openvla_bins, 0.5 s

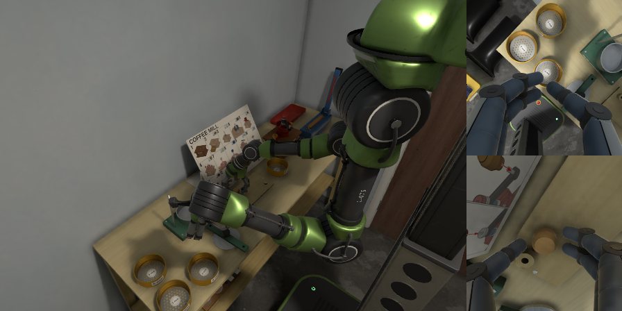R 12 155 1290, 1 78 62, 100 -1 -1, 43, tips 0 -31 145, 12 30 147, -12 30 146. L -113 211 812, -28 71 64, 1 -67 75, 4, tips 0 12 146, 12 -10 147, -12 -10 146. Base. Camera 1765, -1 -78 -62

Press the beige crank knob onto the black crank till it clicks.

127 128 127 128 128 128 47 128 137 128 128 118 128 128 118 128 128 128 128 128 128 128 9 128 128 128 128 128 128 128 128 128 128 128 128
